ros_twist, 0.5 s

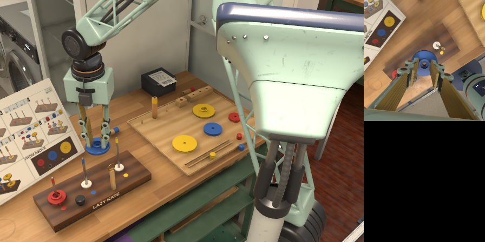R 625 197 208, 0 0 -100, -70 -72 0, 33. Base. Camera -236 603 1012, 59 -52 -62, -64 -77 4

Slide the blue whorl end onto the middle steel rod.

twist: {linear: {x: -0.001, y: 0.053, z: -0.007}, angular: {x: 0.00, y: 0.00, z: 0.00}}
gripper: {position: 0.000}
cmd_vel: {linear: {x: 0.000, y: 0.000}, angular: {z: 0.000}}
